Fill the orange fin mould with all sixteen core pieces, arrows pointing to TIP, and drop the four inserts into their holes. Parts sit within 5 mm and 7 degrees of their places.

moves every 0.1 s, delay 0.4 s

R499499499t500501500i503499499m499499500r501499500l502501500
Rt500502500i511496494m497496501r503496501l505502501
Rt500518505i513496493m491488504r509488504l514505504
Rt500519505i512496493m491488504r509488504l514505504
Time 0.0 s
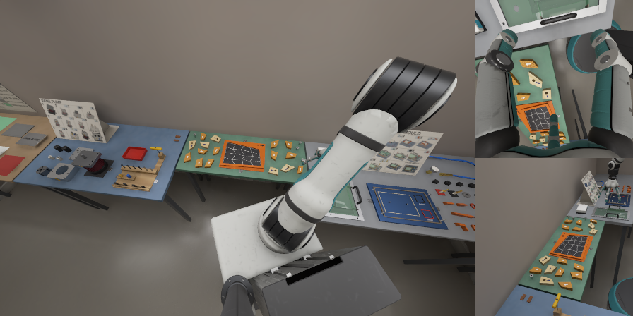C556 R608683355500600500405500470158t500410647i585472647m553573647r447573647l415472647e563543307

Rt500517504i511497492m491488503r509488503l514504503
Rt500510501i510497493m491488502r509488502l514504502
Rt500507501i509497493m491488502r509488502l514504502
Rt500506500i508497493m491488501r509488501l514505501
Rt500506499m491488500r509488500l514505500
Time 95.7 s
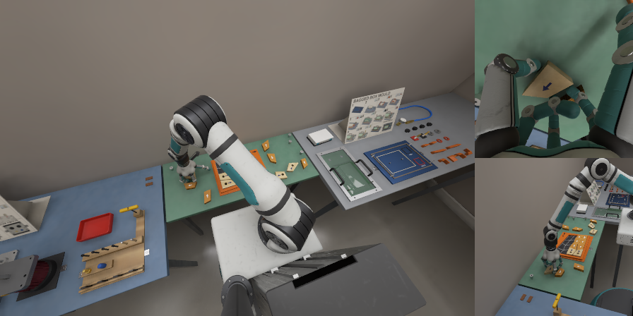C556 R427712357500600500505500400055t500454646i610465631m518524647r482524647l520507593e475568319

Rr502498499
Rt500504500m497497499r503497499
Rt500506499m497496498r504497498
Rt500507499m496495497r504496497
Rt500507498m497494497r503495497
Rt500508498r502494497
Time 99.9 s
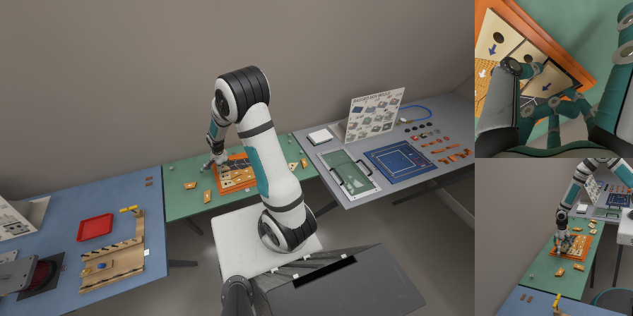C556 R471704370501600500491500600042t500460647i610464630m513520646r486519646l520507593e499554325

R504501497499500500500
R504502499493500500500
R502504502487500499500
R500505505485500499500
R500505504485500499500
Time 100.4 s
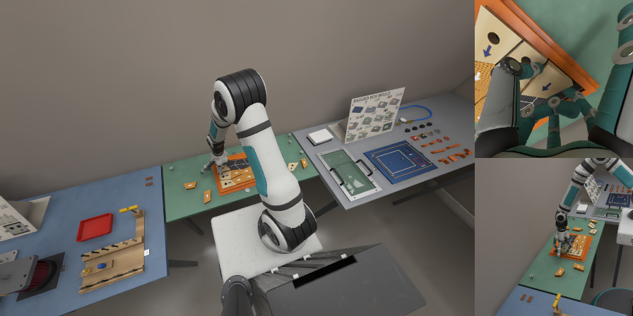C556 R471708370501600498490502600042t500460647i610464630m513520646r486519646l520507593e498557327

R501502501491500500500
R501500500497500500500
hold
hold
Rt500487500m502500501r499501501
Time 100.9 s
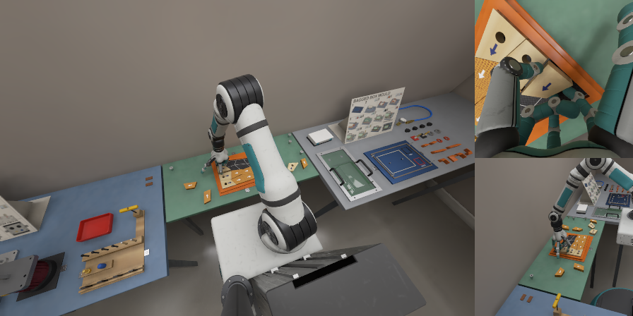C556 R472710370502597477491523597042t500460647i610464630m513520646r486519646l520507593e498564335

Rt500484500
Rt500484499m503500501r498502502
Rm501500500r499501501
Rt500501500m499500500r500500499
Rt500505501r501499499
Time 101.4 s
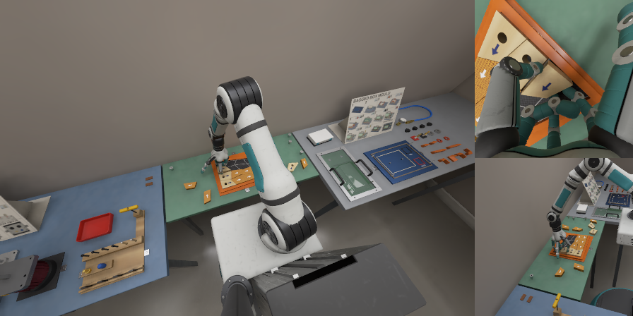C556 R472710371503597474491526596044t500458647i610464630m513520646r486519646l520507593e498566336

hold
Rt500503500
hold
hold
R502490499
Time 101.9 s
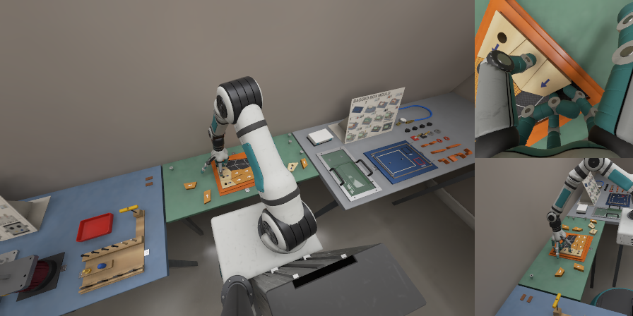C556 R472710371503597474491526596053t500446647i610464630m515520647r485520647l520507593e498566336

R503482500500499501500
R508481504501495502500
R516485509501490503500
R530489517502481505500
R542494524504472506500
R550497529505467507500
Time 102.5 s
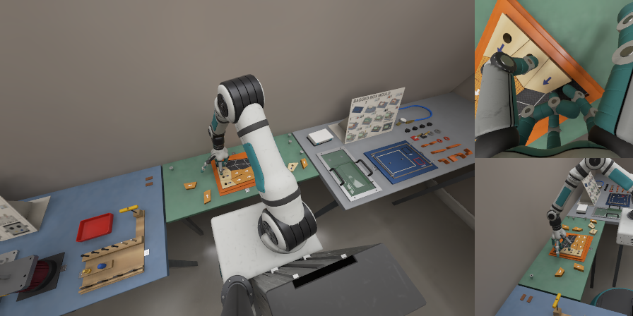C556 R472706371502597474490526596051t500449647i610464630m514520647r486520647l520507593e499563334

R553498532505465507500
R554499532505463507500
R553499532506463506500
R554499532506463505500
R554500532506463504500
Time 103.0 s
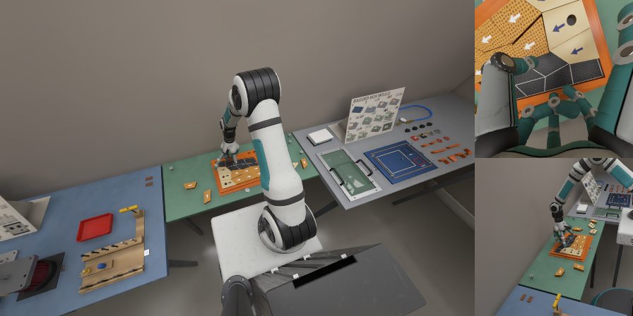C556 R489702381502598481450518585051t500449647i610464630m514520647r486520647l520507593e509559335

R553501532506463503500
R551501530506464502500
R545503526505468501500
R536505521505474500500
R524507514504483500500
